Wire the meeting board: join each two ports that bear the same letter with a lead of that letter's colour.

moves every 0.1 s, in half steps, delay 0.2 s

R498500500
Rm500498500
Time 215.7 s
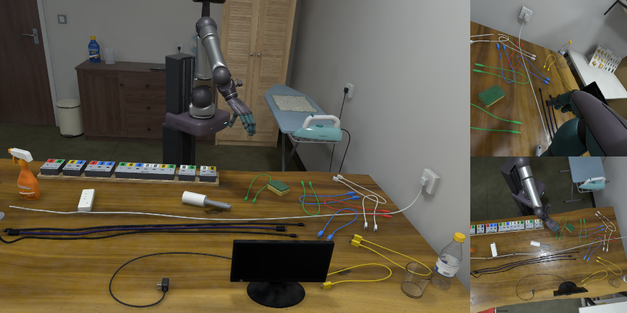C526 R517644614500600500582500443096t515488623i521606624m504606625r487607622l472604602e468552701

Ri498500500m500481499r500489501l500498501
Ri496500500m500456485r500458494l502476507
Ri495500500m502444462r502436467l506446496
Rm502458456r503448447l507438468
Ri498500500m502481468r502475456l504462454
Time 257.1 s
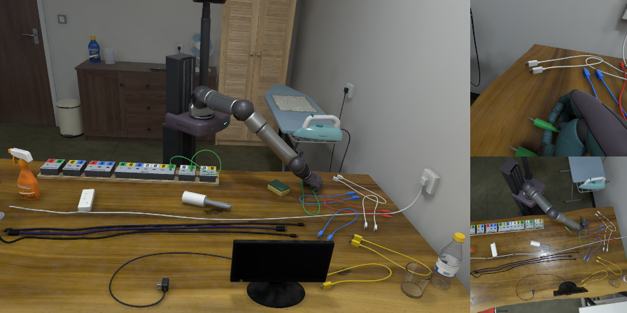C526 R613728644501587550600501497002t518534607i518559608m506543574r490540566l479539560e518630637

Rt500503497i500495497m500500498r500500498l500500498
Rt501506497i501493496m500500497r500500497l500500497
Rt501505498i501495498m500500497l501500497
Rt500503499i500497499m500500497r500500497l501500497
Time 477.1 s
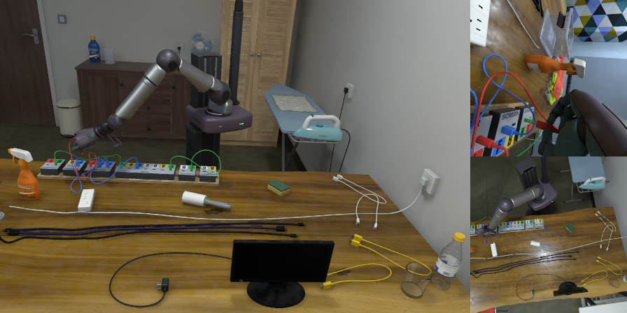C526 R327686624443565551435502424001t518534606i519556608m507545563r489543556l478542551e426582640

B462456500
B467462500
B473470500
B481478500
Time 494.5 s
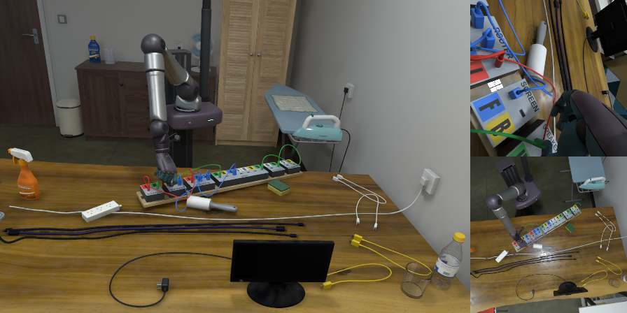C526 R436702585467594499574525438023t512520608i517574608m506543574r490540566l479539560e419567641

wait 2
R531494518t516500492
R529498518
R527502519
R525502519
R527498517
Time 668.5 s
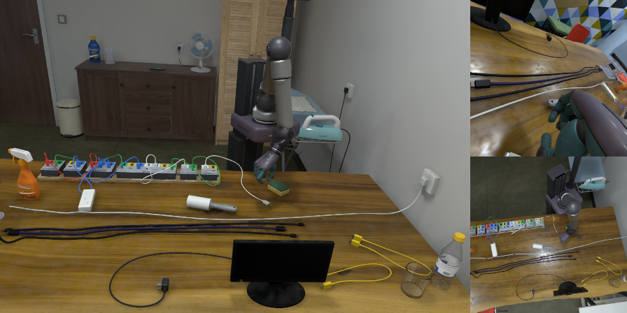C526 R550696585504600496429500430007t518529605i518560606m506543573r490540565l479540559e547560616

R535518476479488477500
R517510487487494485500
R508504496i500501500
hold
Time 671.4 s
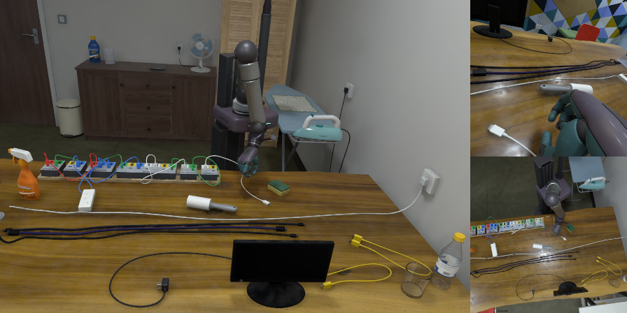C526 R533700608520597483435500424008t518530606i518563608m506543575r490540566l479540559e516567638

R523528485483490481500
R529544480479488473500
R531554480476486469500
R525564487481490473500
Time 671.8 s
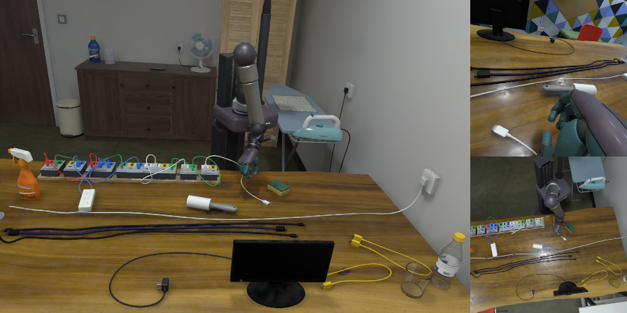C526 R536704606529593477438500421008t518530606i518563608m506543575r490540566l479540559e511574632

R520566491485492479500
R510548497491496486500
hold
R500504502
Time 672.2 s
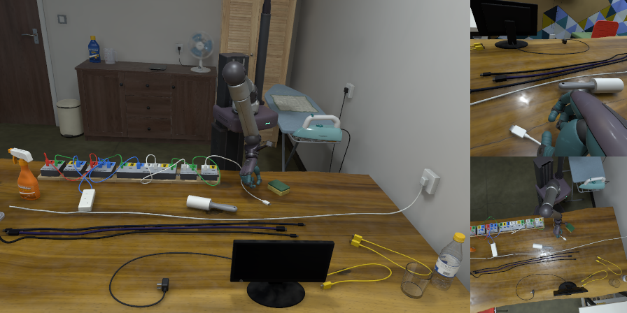C526 R540714604542586471442500418008t518530606i518563608m506543575r490540566l479540560e503593623

R500500502498500500500
hold
hold
R512502491t500496500i500504500
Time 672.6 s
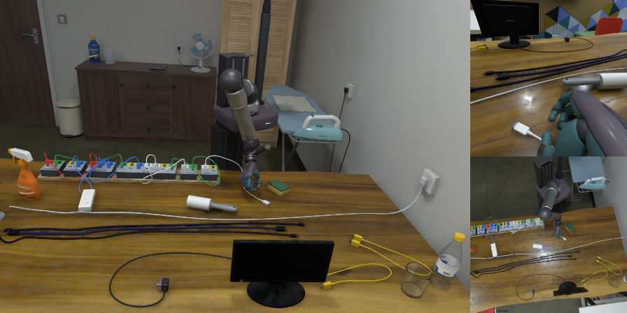C526 R541716603544585469443500418008t518530606i518563608m506543575r490540566l479540559e503594622

R525506483
R544512470
R554520463
R546532467
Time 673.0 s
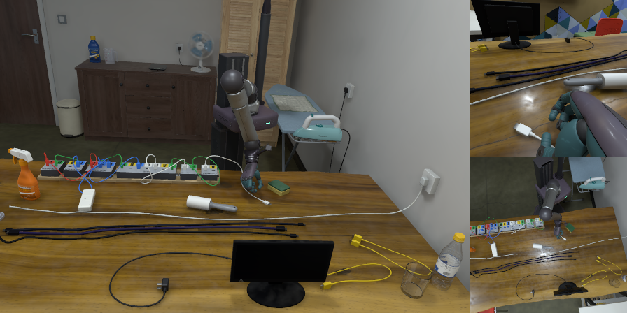C526 R543716601544585469443500418013t518527606i518567608m506543575r490540566l479540560e506595621

R531544478e521550481
R514546491e509548481
R504540498e503544486
R500528502e503528490
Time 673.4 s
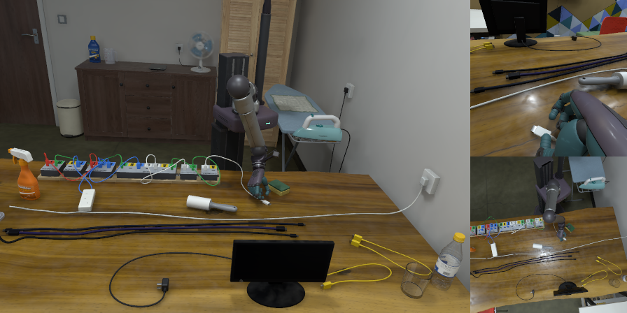C526 R551724596543585469443500418014t518527606i518567608m506543575r490540566l479540559e510603618

R500518502e502520494
Re500510498
R500504502
hold
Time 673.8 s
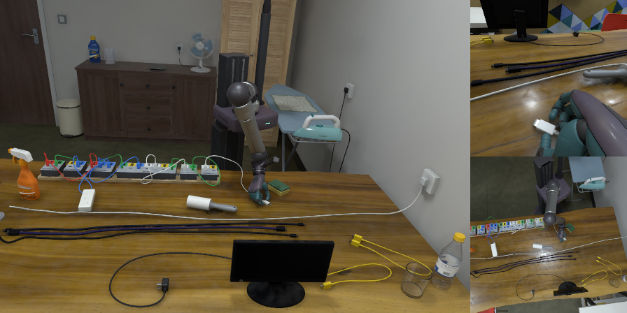C526 R551728596544585469443500418014t518527606i518567608m506543575r490540566l479540560e511607617

hold
Rt500505500i500495500
hold
Ri500495500
Ri500495500
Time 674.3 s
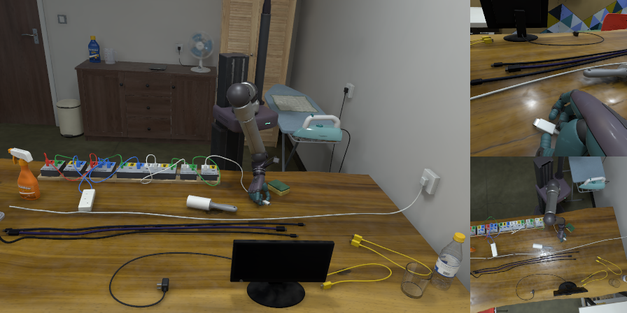C526 R551728596543585469443500418010t518529606i518565608m506543575r490540566l479540560e511607617

Ri500495500
Rt499498500i500499500
Rt500500499i501498499m500500498r500500499l500500499
Rt500504498i501497498m500500497r500500497l500500497
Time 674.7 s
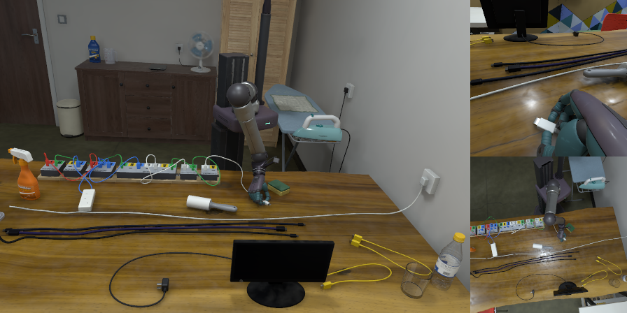C526 R551728596543585469443499418006t518531606i518560608m507543575r490540566l479540559e511607617

Ri501496497m500500497l501500497
Ri500496499m500500497r500500497
Rt500503499m500500497r500500497l501501498
Rt500501500i500497500m500500497l500500498
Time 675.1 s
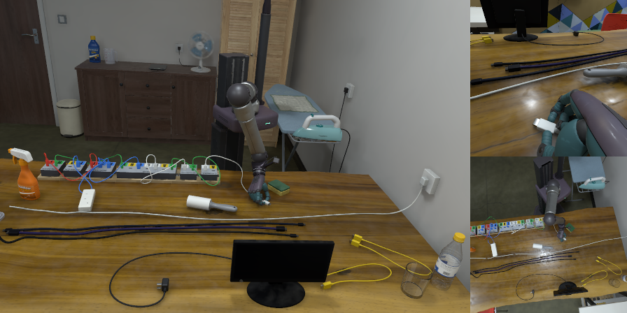C526 R551728596543585469443500418005t518532606i519560607m507543572r490540563l479540557e511607616

Rt500502499i500496498m500500497r500500497l500500498
Rt500503499i501495498m500500497l500500498
Rt500502499i501496498
Rt500501500i500499500m500500501r500500501l500500501
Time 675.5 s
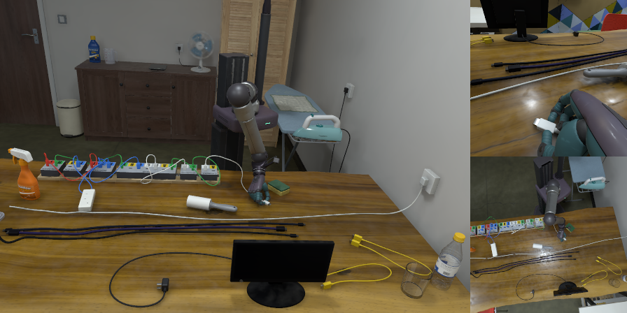C526 R551728596543585469443500418005t518532606i518560608m507543567r490540560l479540554e511607617

Rt500499500i500501500m500500502
Rt500496501i499503500
Rt499494500i499505500
Rt499491501i499510500m500500503r500500502l500500502
Rt499491501i499510500m500500504
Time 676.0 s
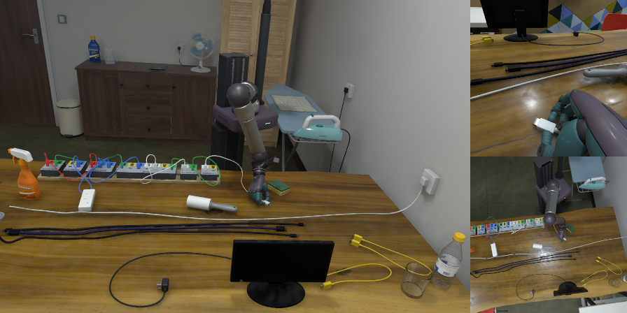C526 R551728596543585469443500418007t518530606i518562608m507543568r490540561l478540555e511607617

Rt499493500i499509500m500500504r500500502
R498498502t498495500m500500503r500500502l500500502
R492484506493506490500t498498500r500500503l501499503
R485466515487512481500t499504499i500496499r500500502l501499502
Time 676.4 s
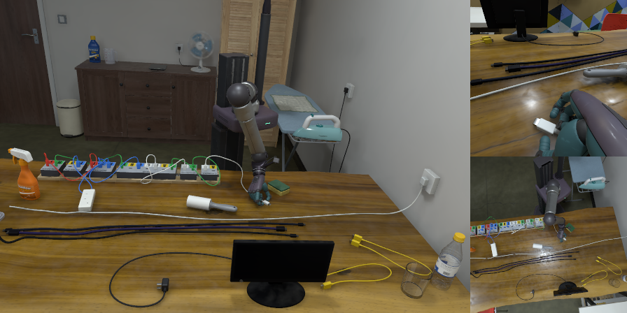C526 R551728596543585469443500418022t517521606i517573607m507543573r490540563l478540557e511607617

R470450530483516475500t501509498i501491498m500500497r500501498l501500498
R454444545483516477500t501511498i502489497r500500497
R441448555487510485500t500499501i500500501m500500501r500500501l500500501
R439458555491506490500t500500501i500499501m500500501r500500501l500500501
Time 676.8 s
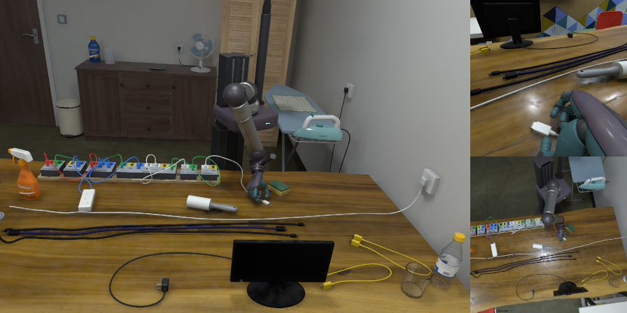C526 R548722599549577460437500422015t517526605i517568606m507543572r490540564l479539558e502607618

R456474540t500495501i499505502m500500503r500500502l500500502
R479486521r500500502l500500501
R494496506
hold
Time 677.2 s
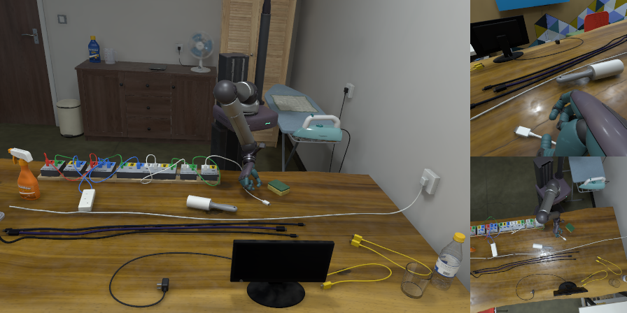C526 R539715607552572455434500425015t517526606i517568607m507543573r491540565l479539559e496606621

hold
hold
hold
R502498500
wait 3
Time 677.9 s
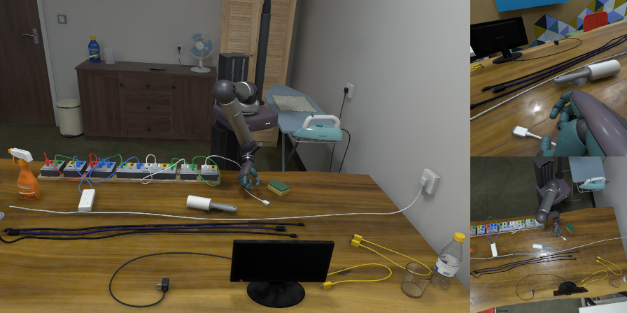C526 R539715607552572455434500425017t517524606i517569607m507543574r491540566l479539559e496606621

R500500502
Rt500499503i499504506
Rt501489514i498515515
Rt501476518i498528516
Rt499471514i499530509
Rt500475504
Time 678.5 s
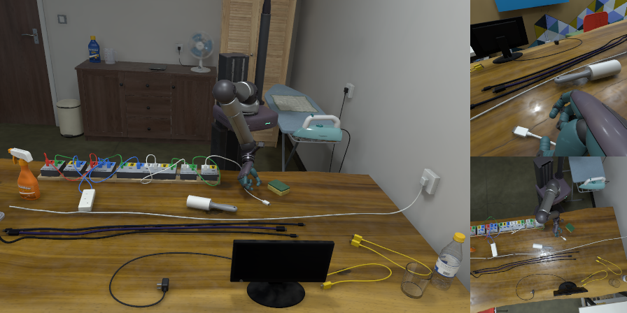C526 R539715607552572455434500425028t518518615i515580619m507543574r491540566l479539559e496606621

Rt498486499i501507499
Rt498493498i501502499
Ri500501500
Ri500501500
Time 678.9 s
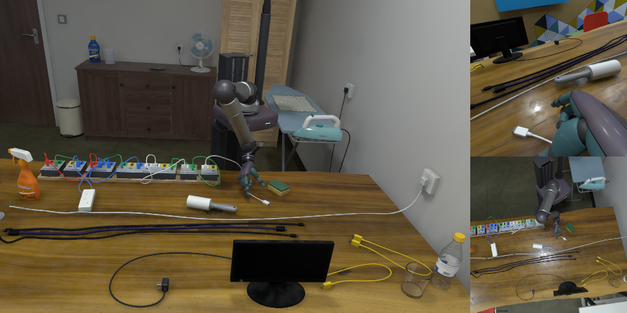C526 R539715607552572455434500425069t517489624i515605624m507543574r491540566l479539559e496606621

hold
hold
Rt500507501i500497501
Rt500517502i500489502
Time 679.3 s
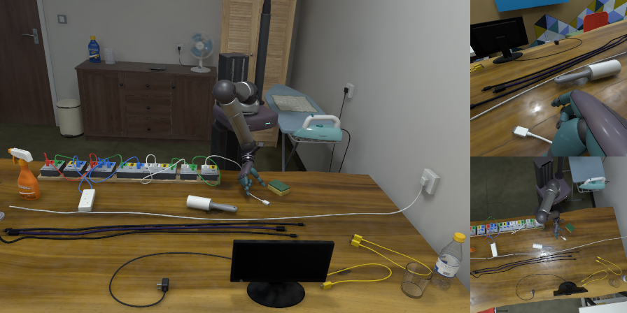C526 R539715607552572455434500425072t515487623i515606624m507543574r491540566l479539559e496606621

Rt500516501i500489501
Rt500513500i500486500
Rt500511500i500489500
Rt500514500i500487500
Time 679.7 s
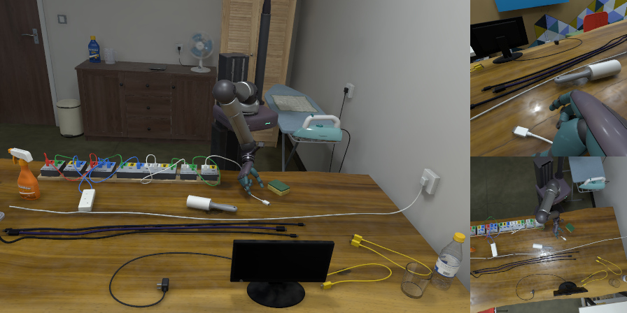C526 R539715607552572455434500425048t515505624i515593625m507543574r491540566l479539559e496606621

Rt500515500i500487500
Rt500511500i500488500
Rt500508500i500488500
Rt500501500i500496500r499500499
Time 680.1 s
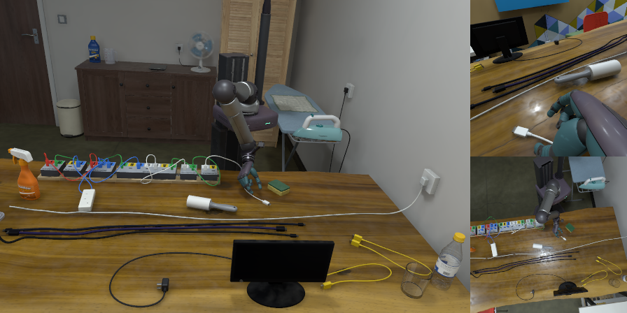C526 R539715607552572455434500425025t515520625i515577625m507543574r491540566l479539559e496606621

Ri500498500r499500500
Rt500502499i500496499
Rt501510498i501489498m500500498r500501498l500500498
Rt500501500i500499500m499500500r500501500l501500500
Rt500506499i500495499m500500499r500500499l500500499
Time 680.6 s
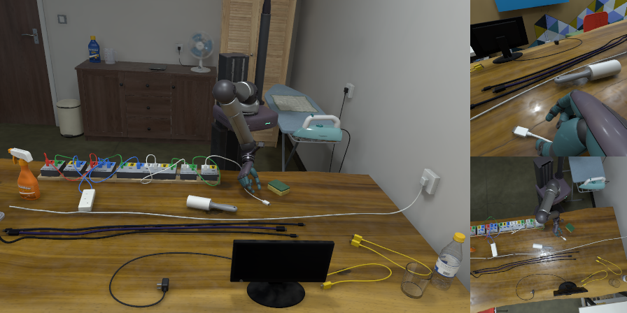C526 R539715607552572455434500425015t515525624i516567625m507543574r490540566l479539559e496606621

Rt499497501i499504501m500500501r500500501l500500501
R500498500
R510498493
R523498483
R540500468
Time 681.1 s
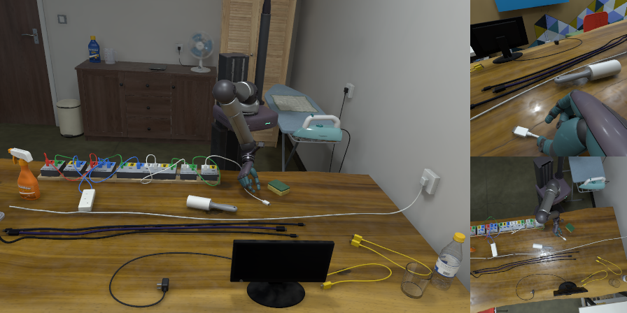C526 R539715606552572455434500425015t515526624i515568625m507543574r490540566l478539559e496606621

R552502457
R548516459500502500500
R534532470
R519542485
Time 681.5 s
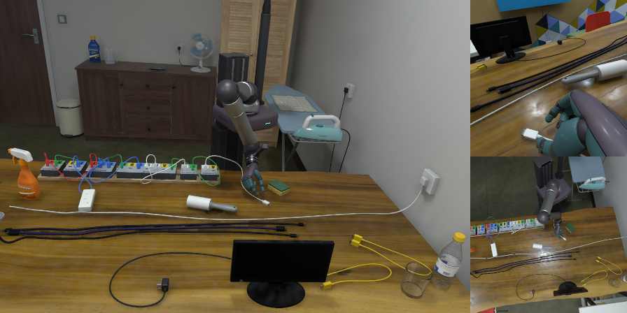C526 R547716599552572455434500425015t515525624i515568625m507543574r490540566l478539559e501606619

R508540496
R500530500
R498520502
hold
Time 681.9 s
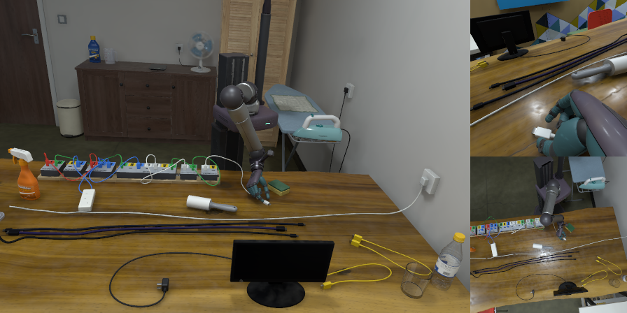C526 R550722597552572454434500425015t515525624i515568625m507543574r490540566l478539559e504613617

R500504502
hold
Rt499499500
hold
